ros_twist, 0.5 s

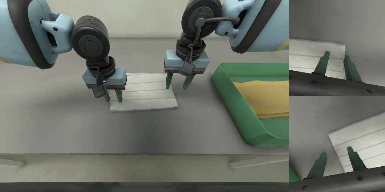R 498 -116 94, 1 0 -100, 6 100 0, 51. L 465 111 60, 0 0 -100, 6 100 0, 36. Base. Head 0 52. Camera 228 0 372, 62 0 -78, 0 -100 0

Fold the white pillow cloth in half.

right_twist: {linear: {x: -0.012, y: 0.000, z: 0.000}, angular: {x: 0.00, y: 0.00, z: 0.11}}
right_gripper: {position: 0.051}
left_twist: {linear: {x: -0.013, y: -0.006, z: -0.024}, angular: {x: 0.00, y: 0.00, z: 0.10}}
left_gripper: {position: 0.036}
cmd_vel: {linear: {x: 0.000, y: 0.000}, angular: {z: 0.000}}
head: {pan: 0.00, tilt: 0.00}
